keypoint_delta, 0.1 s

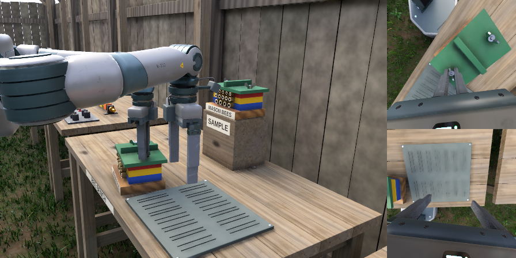R -21 317 764, 0 100 0, 35 0 -94, 128. L -155 383 1023, 0 100 0, 24 0 97, 17. Base. Camera 495, 1 28 96, 100 -2 0

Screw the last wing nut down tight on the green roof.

R500500500 L501500500497500491502500510 B500500500
